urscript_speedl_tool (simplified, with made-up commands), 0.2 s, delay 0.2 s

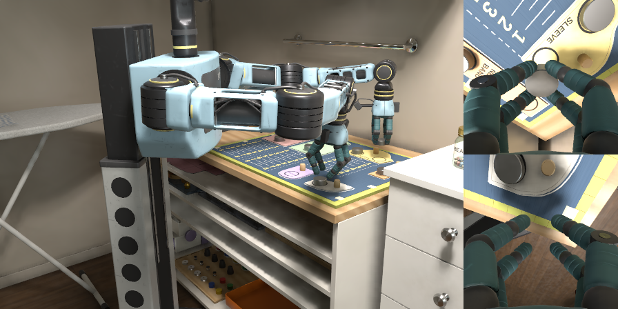R 238 420 1141, -9 99 7, 81 12 -58, 22, tips 19 -19 131, 19 19 131, -19 19 131, -19 -19 131. L 470 422 1415, 0 100 0, 19 0 98, 7, tips 19 12 130, 19 -11 130, -19 -13 130, -19 14 130. Base. Camera 506, -1 31 95, 100 4 0

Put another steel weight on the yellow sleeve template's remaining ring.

right: speedl(in_tool([0.000, 0.000, 0.000, 0.00, 0.00, 0.00]), a=5)
right: rq_move(205)
right: set_thumb([0.000, 0.000, 0.000])
right: set_index([0.000, 0.000, 0.000])
right: set_middle([0.000, 0.000, 0.000])
right: set_ring([0.000, 0.000, 0.000])
left: speedl(in_tool([-0.001, 0.003, 0.084, 0.00, 0.00, 0.00]), a=5)
left: rq_move(255)
left: set_thumb([0.000, 0.000, 0.000])
left: set_index([0.000, 0.000, 0.000])
left: set_middle([0.000, 0.000, 0.000])
left: set_ring([0.000, -0.005, 0.000])
set_base([0.000, 0.000, 0.00])
